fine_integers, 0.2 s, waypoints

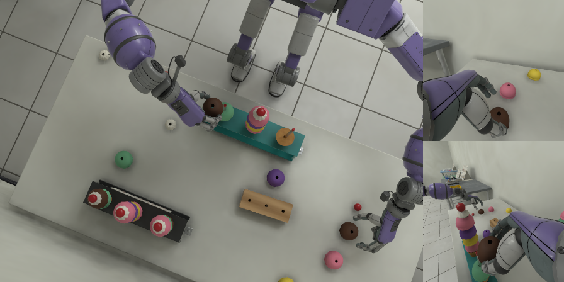R 456 -85 1014, -40 41 -82, 71 70 1, 50, tips 16 13 124, 24 78 125, 6 78 125, -10 43 56. L 607 466 813, 28 -50 -82, -87 -50 1, 65, tips 15 -7 125, 24 -87 125, 6 -88 125, -10 -40 66. Base. Camera 695 16 2256, -12 -5 -99, -37 93 0
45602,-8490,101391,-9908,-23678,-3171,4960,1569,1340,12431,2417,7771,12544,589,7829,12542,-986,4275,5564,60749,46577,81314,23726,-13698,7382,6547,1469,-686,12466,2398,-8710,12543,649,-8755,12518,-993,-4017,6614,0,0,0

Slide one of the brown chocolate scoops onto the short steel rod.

43747,-6539,100891,-9907,-23666,-3180,3462,1670,2636,12307,2358,7151,12475,585,7188,12423,-982,4193,5616,60780,46590,81290,23676,-13724,7379,6490,1472,-669,12465,2403,-8724,12543,646,-8768,12520,-996,-4027,6559,-2,-6,1
